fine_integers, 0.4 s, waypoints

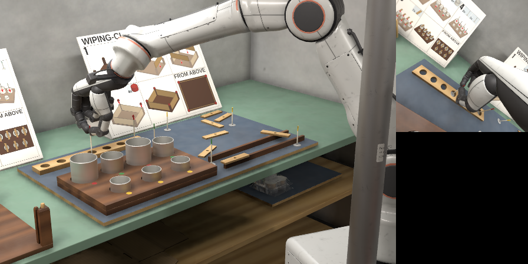R 596 521 870, 10 5 -99, 89 44 11, 0, tips 24 55 155, 26 78 157, 9 61 106, -14 57 94, -30 56 85. Base. Camera -908 773 1413, 89 -32 -34, -34 -94 -1
59581,52082,87011,16233,26147,1477,0,2445,5549,15491,2645,7803,15683,928,6148,10583,-1391,5746,9377,-2988,5564,8450,0,0,0

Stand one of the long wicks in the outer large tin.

58470,52395,90123,16238,26144,1481,0,2483,5960,15240,2681,7294,15445,921,6095,10174,-1392,5746,9027,-2988,5564,8151,5,4,0
